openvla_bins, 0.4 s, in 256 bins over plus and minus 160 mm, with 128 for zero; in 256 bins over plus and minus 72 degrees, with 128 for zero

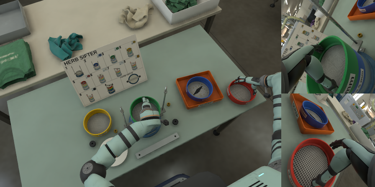R 591 -31 1116, 2 46 89, -72 -61 34, 81, tips 13 -18 99, 18 97 100, 3 97 101. L 25 99 988, -9 45 89, 10 89 -45, 81, tips 5 19 97, 17 -110 90, 4 -108 93. Base. Camera 1062, -3 -46 -89

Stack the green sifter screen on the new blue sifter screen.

128 128 128 128 128 128 255 128 128 128 128 128 128 128 128 128 125 126 129 128 128 128 255 129 98 142 127 144 135 128 144 135 128 128 128
